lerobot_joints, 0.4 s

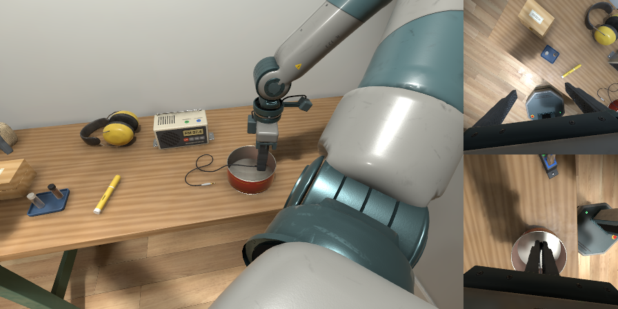R joints 4 126 -38 141 -88 43 6, 284 -491 51, -1 0 -100, -49 87 1, 7. L joints 95 8 -66 82 92 -115 76, 602 -24 259, 0 0 -100, 0 -100 0, 128. Torso joints 608. Camera 101 -70 536, 40 -59 -70, -83 -56 0
{"right_j1.pos": 3.8, "right_j2.pos": 125.9, "right_j3.pos": -38.1, "right_j4.pos": 140.9, "right_j5.pos": -87.7, "right_j6.pos": 43.1, "right_j7.pos": 6.4, "right_grip.pos": 6, "left_j1.pos": 95.2, "left_j2.pos": 7.5, "left_j3.pos": -65.8, "left_j4.pos": 82.4, "left_j5.pos": 92.0, "left_j6.pos": -115.3, "left_j7.pos": 76.5, "left_grip.pos": 100, "t1.pos": 607.9}

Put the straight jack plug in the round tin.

{"right_j1.pos": 2.3, "right_j2.pos": 123.7, "right_j3.pos": -38.8, "right_j4.pos": 141.1, "right_j5.pos": -92.8, "right_j6.pos": 42.3, "right_j7.pos": 13.2, "right_grip.pos": 19, "left_j1.pos": 95.2, "left_j2.pos": 7.6, "left_j3.pos": -65.8, "left_j4.pos": 82.4, "left_j5.pos": 92.1, "left_j6.pos": -115.3, "left_j7.pos": 76.5, "left_grip.pos": 100, "t1.pos": 607.9}
